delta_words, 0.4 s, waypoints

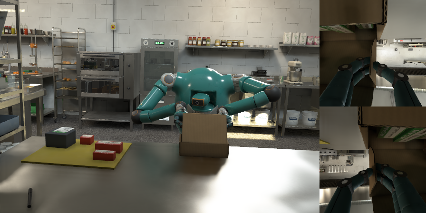R 139 389 1605, 1 24 -97, 100 5 2, 0, tips 0 -7 145, 12 9 147, -12 6 145. L 352 390 1592, -16 15 -98, 98 -6 -17, 0, tips 0 8 145, 12 -9 147, -12 -6 145. Base. Camera 530, 1 18 98, 100 -3 0

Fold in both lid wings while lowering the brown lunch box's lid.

R right 3 down 37 away 14 tipnear 9 cw 1 tipleft 2t500515493i500484492m500493497 L left 3 down 35 away 14 tipnear 4 ccw 1 tipright 1t500485493i500514493m500507497 B500500500
